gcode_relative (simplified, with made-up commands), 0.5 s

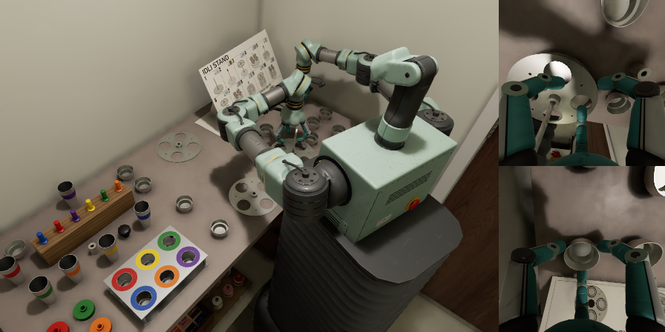R 654 -296 32, 0 0 -100, 0 100 0, 55, tips 0 -36 146, 30 18 147, -30 17 147. L 452 -94 61, -2 -1 -100, 89 -45 -1, 55, tips 0 34 136, 31 -18 138, -31 -18 138. Base. Camera -311 625 969, 57 -40 -72, -54 -84 4

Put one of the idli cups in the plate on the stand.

T1 G91 G1 X-0.1 Y0.3 Z4.1 A-0.3 B-0.2 C0.0 S34.8
T1 M100 (thumb) 0.0 5.2 -1.2
T1 M100 (index) -7.1 -4.8 -2.2
T1 M100 (middle) 7.0 -4.3 -2.2
T2 G91 G1 X40.1 Y83.3 Z58.8 A0.2 B-0.2 C0.0 S62.0
T2 M100 (thumb) 0.0 1.4 1.1
